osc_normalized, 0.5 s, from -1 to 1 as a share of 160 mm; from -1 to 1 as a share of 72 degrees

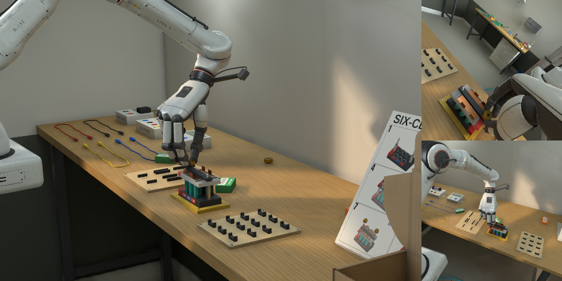R 520 -236 103, 1 -1 -100, -97 -23 0, 14, tips 20 48 176, 34 87 178, 9 81 177, -14 60 80, -31 59 73. Camera -331 -1728 567, 51 83 -24, 85 -53 -3

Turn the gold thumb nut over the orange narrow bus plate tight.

[0.012, -0.016, 0.002, 0.005, -0.006, -0.575, 0.98, -0.018, -0.068, 0.021, 0.002, 0.044, 0.014, 0.001, 0.016, 0.008, 0.002, 0.008, -0.004, 0.000, 0.000, 0.000]
